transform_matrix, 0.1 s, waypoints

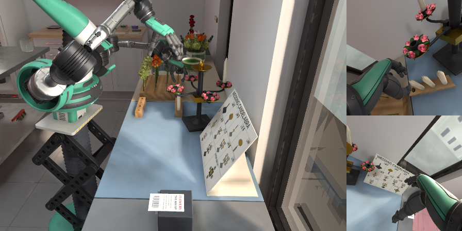R 452 -40 469, -1 0 -100, 100 0 -1, 96, tips 15 -12 123, 21 106 124, 4 106 125, -13 107 122, -28 104 102. L 399 465 183, 5 2 -100, -91 -41 -5, 33, tips 15 -23 124, 24 -71 125, 6 -71 125, -10 -40 66, -22 -39 60. Base. Camera 718 -1024 743, -20 86 -46, 97 23 1
right matrix: 0.000 1.000 -0.007 0.452 1.000 0.000 -0.002 -0.040 -0.002 -0.007 -1.000 0.469; gripper: 0.096; thumb: 0.015 -0.012 0.123; index: 0.021 0.106 0.124; middle: 0.004 0.106 0.125; ring: -0.013 0.107 0.122; little: -0.028 0.104 0.102
left matrix: 0.410 -0.911 0.049 0.399 -0.912 -0.410 0.017 0.465 0.005 -0.052 -0.999 0.183; gripper: 0.033; thumb: 0.015 -0.023 0.124; index: 0.024 -0.071 0.125; middle: 0.006 -0.071 0.125; ring: -0.010 -0.040 0.066; little: -0.022 -0.039 0.060
base: 0.000 0.000 0.000

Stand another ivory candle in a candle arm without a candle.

right matrix: 0.000 1.000 0.000 0.451 1.000 0.000 0.000 -0.041 0.000 0.000 -1.000 0.469
left matrix: 0.412 -0.910 0.050 0.400 -0.911 -0.412 0.016 0.465 0.006 -0.052 -0.999 0.151; index: 0.024 -0.070 0.125; little: -0.021 -0.039 0.059
